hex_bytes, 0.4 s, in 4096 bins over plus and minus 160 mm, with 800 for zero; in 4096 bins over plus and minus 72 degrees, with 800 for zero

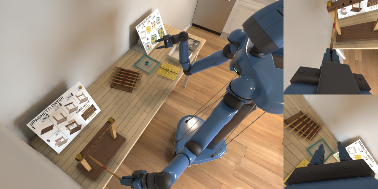R 160 915 1171, -77 57 29, -23 -66 71, 44. L -55 967 176, -80 59 12, 47 50 73, 9. Base. Camera 1234, 3 81 59, 100 -4 0

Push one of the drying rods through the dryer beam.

80080080080080080088A9A28029BF800800800FFF800800800
